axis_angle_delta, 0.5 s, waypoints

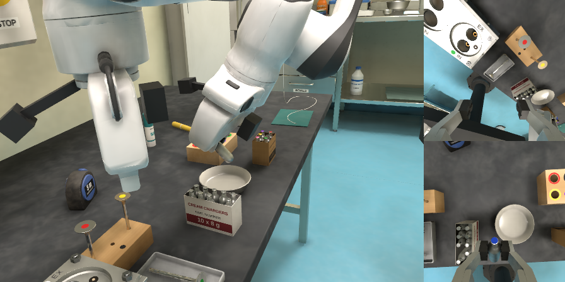R 632 -74 830, 45 -11 -89, -24 -97 0, 17. L 673 176 911, -2 -1 -100, 54 -84 0, 62. Camera 488 478 1075, 25 -89 -39, -97 -24 -6

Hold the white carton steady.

right position: -2.3 7.7 1.0; rotation: -0.26 -0.96 -0.05 34.4; gripper: 0.0
left position: 0.8 -11.2 -3.5; rotation: -0.11 0.30 -0.95 23.6
